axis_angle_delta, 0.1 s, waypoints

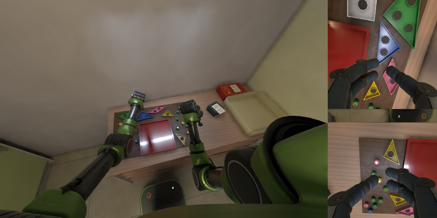R 457 -320 277, -1 0 -100, -9 100 0, 12, tips 0 -15 145, 12 14 147, -12 14 147. L 743 16 221, 9 1 -100, 99 5 9, 12, tips 0 15 145, 12 -14 147, -12 -14 147. Base. Camera 106 -20 1013, 58 -15 -80, -25 -97 0

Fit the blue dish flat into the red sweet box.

right position: 0.0 0.0 -0.7; rotation: 0.16 -0.14 -0.98 0.9; gripper: 1.2; thumb: 0.0 -0.1 0.0; index: 0.0 0.0 0.0; middle: 0.0 0.0 0.0
left position: 0.0 0.0 -0.8; rotation: -0.04 0.42 0.91 0.2; gripper: 1.2; thumb: 0.0 0.1 0.0; index: 0.0 0.0 0.0; middle: 0.0 0.0 0.0
base: 0.0 0.0 0.0
